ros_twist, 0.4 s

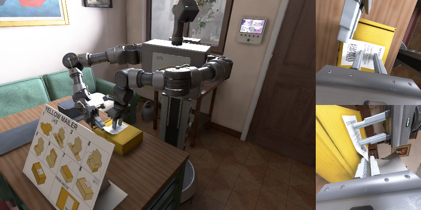R 476 -200 91, 38 91 -14, 5 13 99, 13. L 424 -148 84, -6 -26 -96, -98 20 0, 30. Base. Camera 1102 347 629, -83 -33 -46, -39 92 4

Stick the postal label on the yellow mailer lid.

right_twist: {linear: {x: -0.023, y: -0.105, z: 0.054}, angular: {x: -0.19, y: 0.07, z: 0.00}}
right_gripper: {position: 0.040}
left_twist: {linear: {x: -0.001, y: 0.000, z: 0.000}, angular: {x: 0.00, y: 0.00, z: 0.00}}
left_gripper: {position: 0.030}
cmd_vel: {linear: {x: 0.000, y: 0.000}, angular: {z: 0.000}}
